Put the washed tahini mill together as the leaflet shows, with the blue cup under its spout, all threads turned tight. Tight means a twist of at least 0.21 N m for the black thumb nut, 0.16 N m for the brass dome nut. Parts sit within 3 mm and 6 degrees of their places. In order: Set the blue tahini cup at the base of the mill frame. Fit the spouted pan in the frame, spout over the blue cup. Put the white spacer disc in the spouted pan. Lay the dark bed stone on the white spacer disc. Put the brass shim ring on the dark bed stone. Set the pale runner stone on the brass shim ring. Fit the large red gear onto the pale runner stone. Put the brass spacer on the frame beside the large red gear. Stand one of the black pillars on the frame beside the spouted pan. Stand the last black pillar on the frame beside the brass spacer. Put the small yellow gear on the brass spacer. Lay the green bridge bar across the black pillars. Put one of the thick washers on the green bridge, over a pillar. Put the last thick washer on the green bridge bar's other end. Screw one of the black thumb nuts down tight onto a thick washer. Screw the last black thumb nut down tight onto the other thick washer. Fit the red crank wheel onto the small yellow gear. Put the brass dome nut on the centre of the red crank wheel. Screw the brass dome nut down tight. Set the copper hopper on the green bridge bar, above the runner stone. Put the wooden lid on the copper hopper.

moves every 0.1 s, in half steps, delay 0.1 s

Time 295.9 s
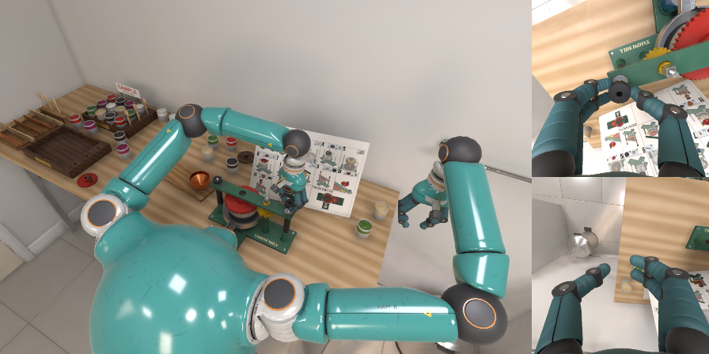C545 R598653363500600500405500530027t500477646i512521646m488522647e586624295 L520676395500600499434501575023t500521645i512481646m488480647e449618420

hold
L501502502
L499506503498500501500
L499508503
L501510502499500503500
L501510502499500503500
L500508500
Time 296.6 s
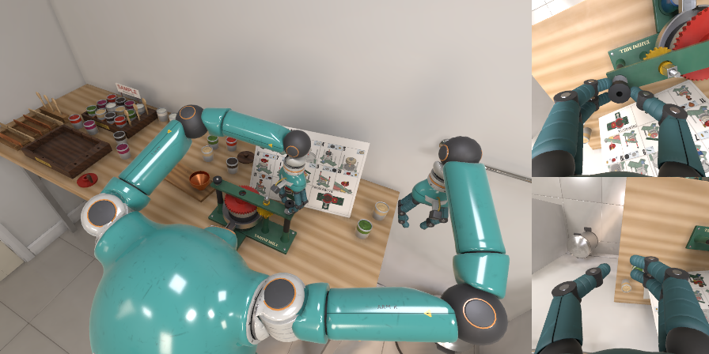C545 R598653363500600500405500530027t500477646i512521646m488522647e586624295 L520677395499600499434500575023t500521645i512481646m488480647e450619420

L500506500
L500508500
L500512500
L500514500
L500512500
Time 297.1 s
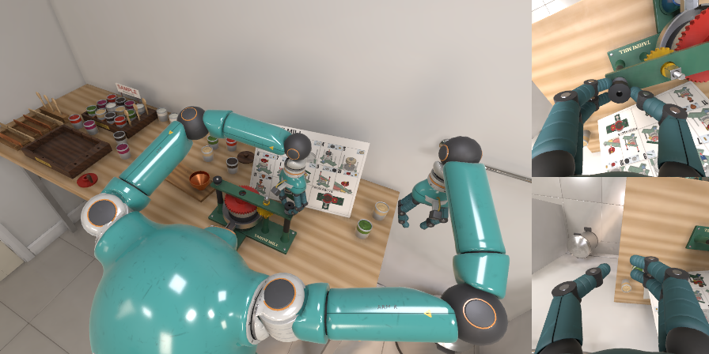C545 R598653363500600500405500530027t500477646i512521646m488522647e586624295 L520680396498600498434500575023t500521645i512481646m488480647e450621420

L500510500
L500508500
hold
L500502500
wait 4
L500502500500548500500
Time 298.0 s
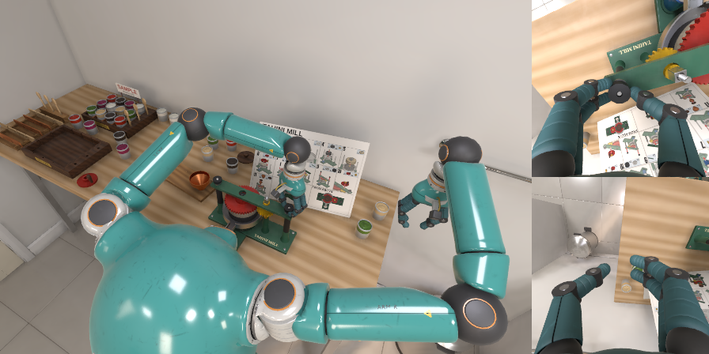C545 R598653363500600500405500530027t500477646i512521646m488522647e586624295 L520682395498600498434500575023t500521645i512481646m488480646e450622421

L500502500500596500500
L502502499501614502500
L502502499501616502500
L501502497501618502500
L501502497501618502500
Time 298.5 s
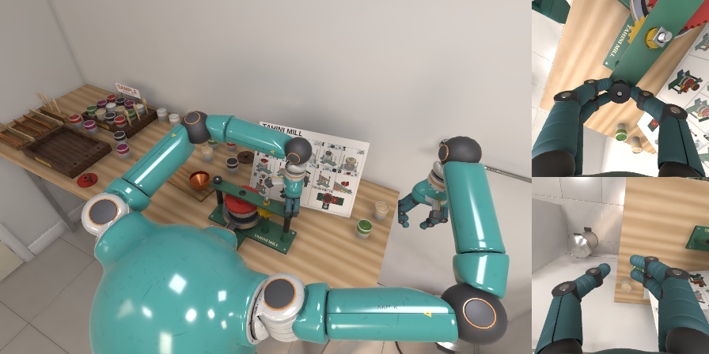C545 R598653363500600500405500530027t500477646i512521646m488522647e586624295 L520682396497600500505500600023t500521645i512481646m488480646e451625421

L499502496501618502500m500507499
L498502497500608500500
L498502497500568500500
L498502497500526500500
hold
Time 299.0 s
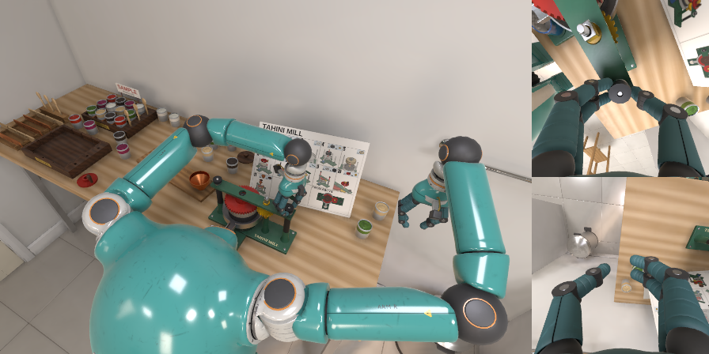C545 R598653363500600500405500530027t500477646i512521646m488522647e586624295 L520682396498600502584500555023t500521646i512481646m488481647e452629422

hold
Lt500492497i500504498m500504498
L499500498t500497499i500502499m500502499
L499498498497500499500t500501500i500499500m500499500
L497496499496500498500t500502500i500498500m500498500
L493496497t500503500i500496500m500496500
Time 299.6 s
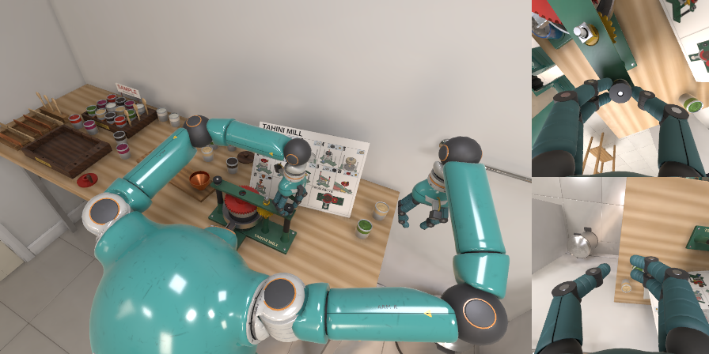C545 R598653363500600500405500530027t500477646i512521646m488522647e586624295 L520682395499600501585500552026t500523646i512481646m488480647e452629422

L490498492499500498500t500503500i500495500m500495500
L494500480t500504499i500494500m500493500
L497502471t500502499m500495500
L494502466m500497500
L487500467t500497499i500498501
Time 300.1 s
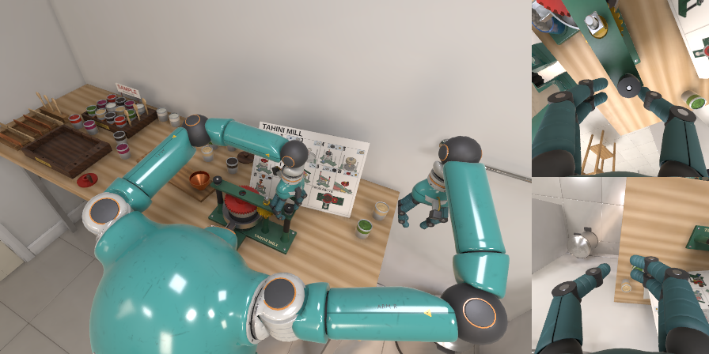C545 R598653363500600500405500530027t500477646i512521646m488522647e586624295 L519682391500600501585499552043t500533646i512474646m488473647e451629423

L479500476t500495499
L470500484t500493499
L464500498t500491499
L465500512
L469500526t500493499
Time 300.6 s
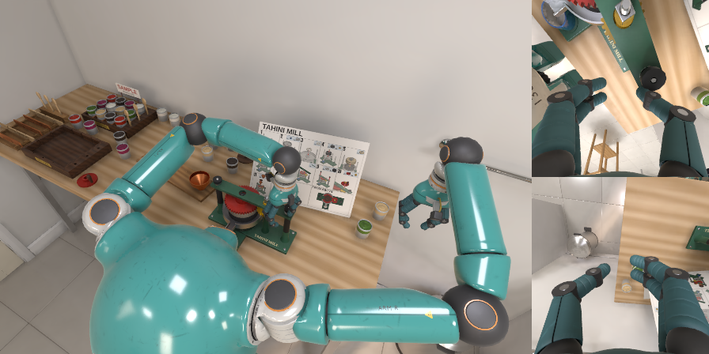C545 R598653362500600500405500530027t500477646i512521646m488522647e586624295 L513682386500600500586500551039t500529645i512473647m488473647e449628424

L478500535t500498499
L492502537t500501500
L504502534t500503500
L515500526t500504501
L525500522t500506502
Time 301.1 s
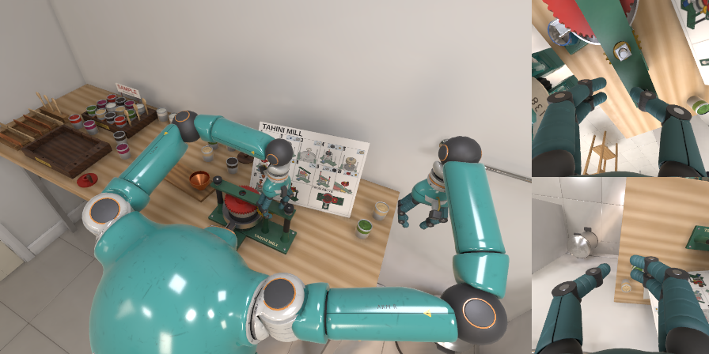C545 R598653363500600500405500530027t500477646i512521646m488522647e586624295 L509682394500600500585500552032t500522643i512473647m488473647e443629428

L531500513t500508502
L536502502t500510502
L535502488t500509502
L529500475t500507501
L519500470t500503501
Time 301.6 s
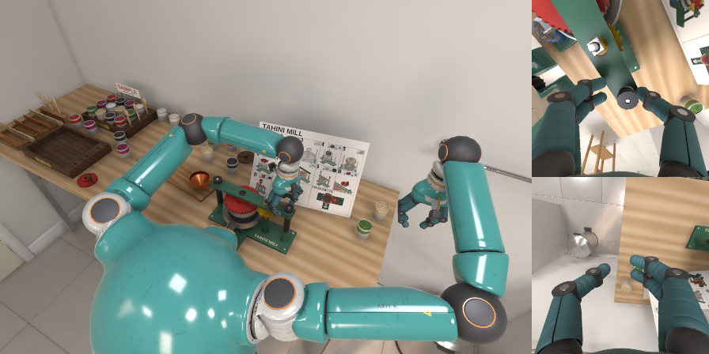C545 R598653363500600500405500530027t500477646i512521646m488522647e586624295 L517682396500600500585500553042t500532646i512473647m488473647e448629425

L510500469500500500500
L499500470t500498500
L488500472t500496500
L478500479t500495499
L471500486t500493499
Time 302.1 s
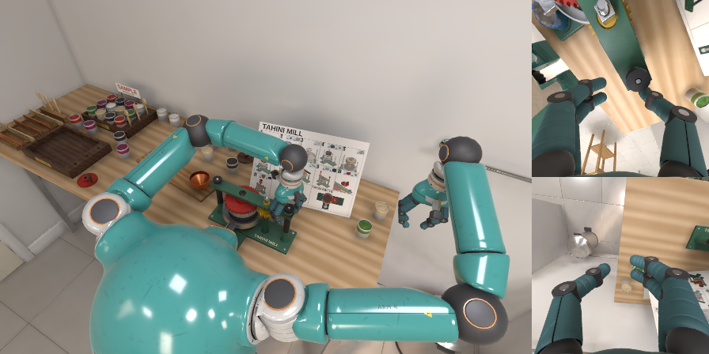C545 R598653363500600500405500530027t500477646i512521646m488522647e586624295 L517682388500600500585500552046t500535647i512473647m488473647e451629422

L464502498t500492499
L462500512t500491498
L468500527t500493498
L479500536t500497499
L493502536
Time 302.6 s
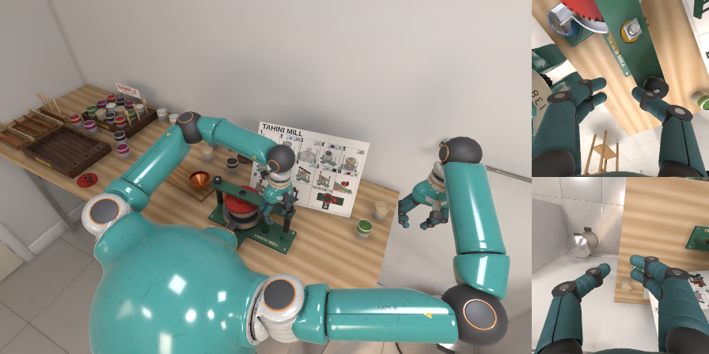C545 R598653363500600500405500530027t500477646i512521646m488522647e586624295 L509682389500600500585500552034t500524644i512473647m488473647e446628426

L504502534t500502501
L515500529t500505502
L523500523t500507502
L531500513t500509502
L536502502t500510502
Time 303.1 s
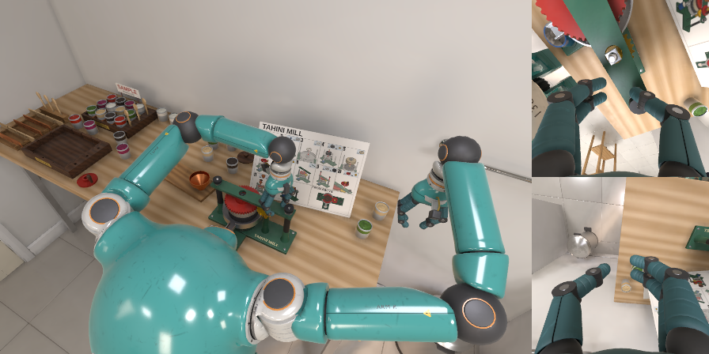C545 R598653363500600500405500530027t500477646i512521646m488522647e586624295 L512682396500600500585500553033t500523644i512473647m488473647e444629427

L535502488t500509502
L530500477t500506501
L519500470
L507500468
L497500471t500498500
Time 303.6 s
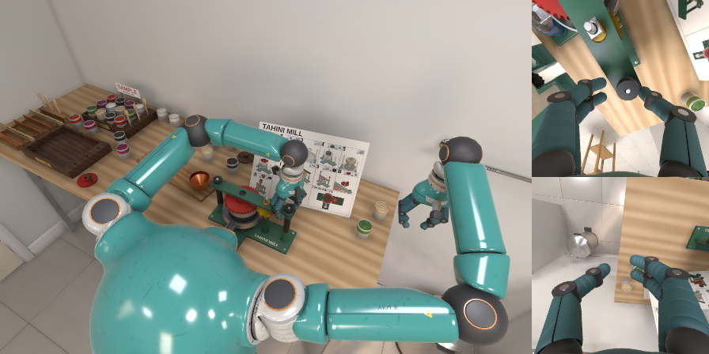C545 R598653363500600500405500530027t500477646i512521646m488522647e587624295 L519682392500600500585500553044t500534646i512473647m488473647e450629423

L488500472t500497499
L479500476t500494499
L471500486t500493499
L466500499t500491499
L465500512t500490498
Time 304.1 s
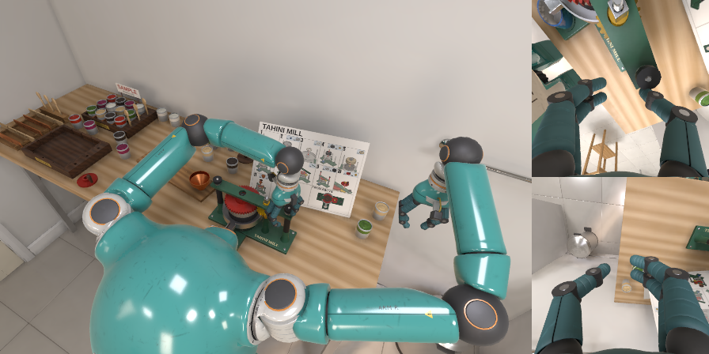C545 R598653363500600500405500530027t500477646i512521646m488522647e587624295 L515682386500600500586500552044t500534646i512473647m488473647e450629423

L468500527t500492498
L476500536
L492502537t500501500
L505502533t500502501
L516500528t500504501
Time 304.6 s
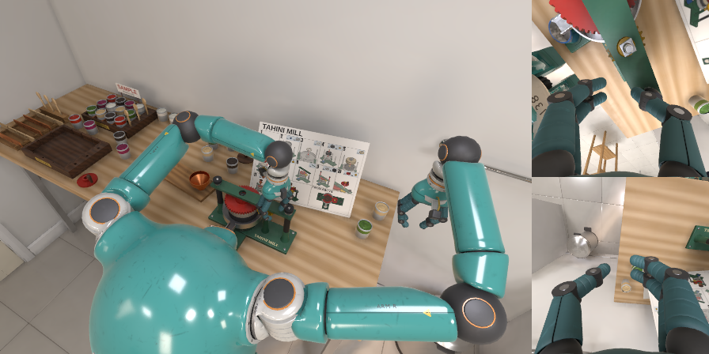C545 R598653363500600500405500530027t500477646i512521646m488522647e586624295 L509683393500600500585500552033t500523644i512473647m488473647e444629427

L523500523t500507502
L531500513t500509502
L536502502t500511503
L535502488t500510502
L529500475t500507502
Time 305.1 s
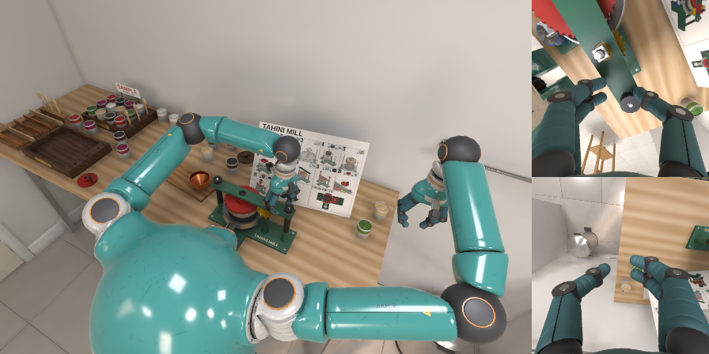C545 R598653363500600500405500530027t500477646i512521646m488522647e586624295 L515683397500600500585500553039t500529646i512473647m488473647e446630426

L519500470
L509500470
L497500471t500498499
L488500472t500496499
L480500477t500494499
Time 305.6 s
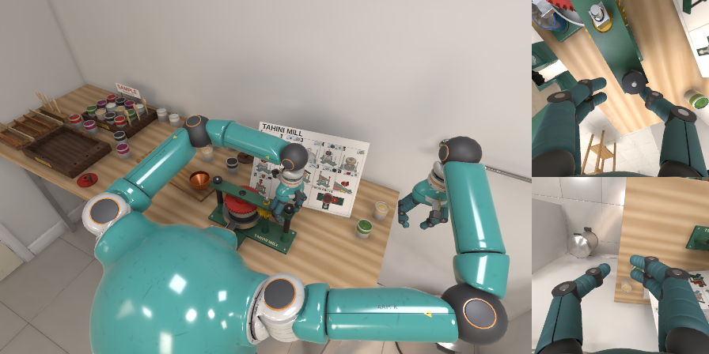C545 R598653363500600500405500530027t500477646i512521646m488522647e586624295 L518683389500600500585500553046t500536647i512473647m488473647e451629423

L471500486t500493499
L464500498t500491498
L463500510t500490498
L468500527t500492498
L479500536
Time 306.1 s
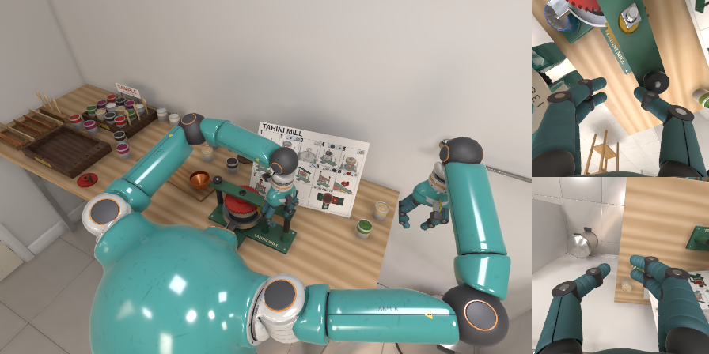C545 R598653362500600500405500530027t500477646i512521646m488522647e586624295 L511683387500600500586500552036t500526645i512473647m488473647e448629425

L493502536
L503502532t500503501
L504500519t500505501
Lt500507502
Lt500508502
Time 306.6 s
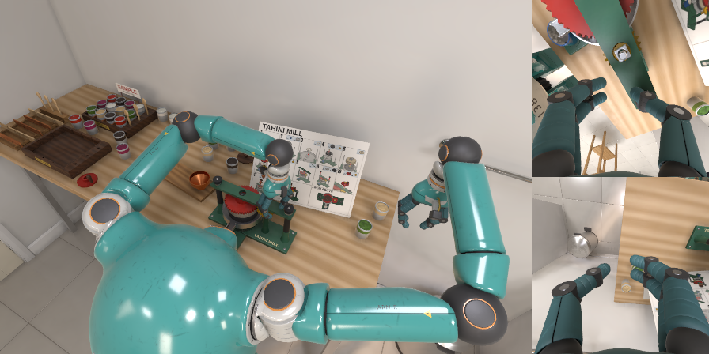C545 R598653363500600500405500530027t500477646i512521646m488522647e586624295 L509683394500600500585500552033t500523644i512473647m488473647e443630428

Lt500508502
L506500501t500508502
L516500509t500508502
L525500515t500509502
L534502511t500510502
L536502502
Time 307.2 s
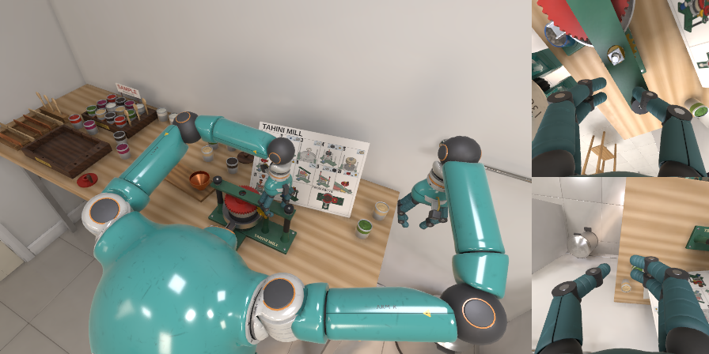C545 R598653363500600500405500530027t500477646i512521646m488522647e586624295 L511683396500600500585500553037t500527645i512473647m488473647e444630427

L534500489
L530500484t500500499
L522502493t500495499
L514502503t500494499
L508502504
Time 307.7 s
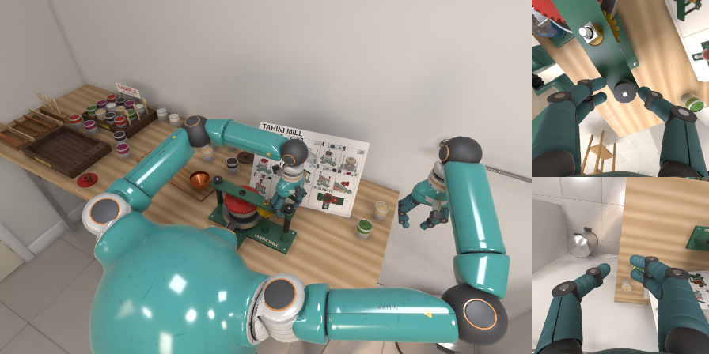C545 R598653363500600500405500530027t500477646i512521646m488522647e586624295 L519683395500600500585500553043t500533646i512473647m488473647e451630423

hold
hold
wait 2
Lt500495500i500506500m500505500
hold
L500500500500502500500t500495500i500506500m500505500
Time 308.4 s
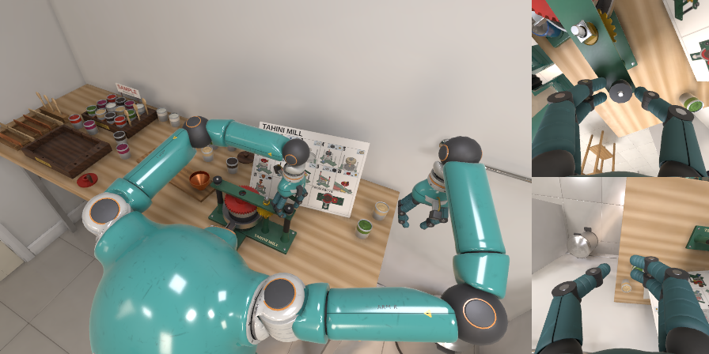C545 R598653363500600500405500530027t500477646i512521646m488522647e586624295 L520683395500600500585500553037t500528646i512474647m488473647e451630423

Lt500495500i500506500m500505500
Lt500499500i500506500m500505500
L500500500500502500500i500506500m500505500
Li500501499m500505500
L500500500500506500500t500494498i500505498m500503499
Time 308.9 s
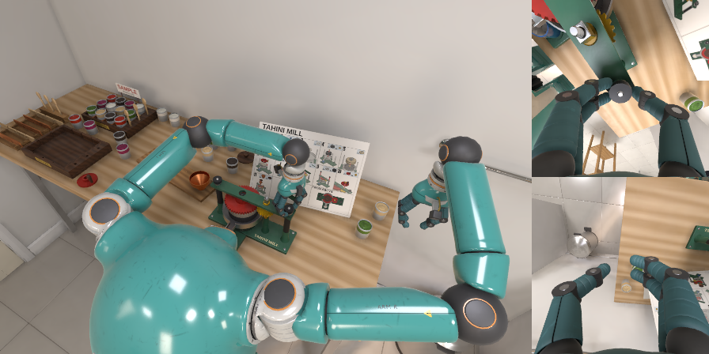C545 R598653363500600500405500530027t500477646i512521646m488522647e586624295 L520683395500600500586500551026t500524646i512481648m488481647e451630423

L500500500500532500500t500483494i500512495m500509496
L499500503500560500500t500475490i500518493m500515493
L498500501500574500500t500481492i500515494m500512495
L498500501500578500500t500482493
L498500501500580500500t500480492i500516494m500514495
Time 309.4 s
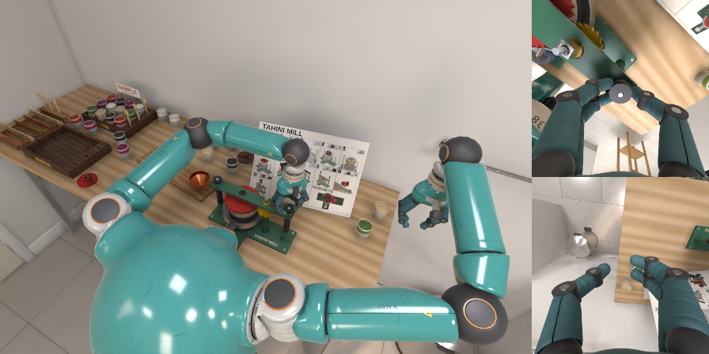C545 R598653363500600500405500530027t500477646i512521646m488522647e586624295 L520683395500600500599500516022t500522645i512483646m488482646e451632424

L498500501500582500500t500477490i500518493m500516494
L499500503503580501500t500475489i500520492m500518493
L498500504503580501500
L498500504500580500500
L498500504500582500500m500517493
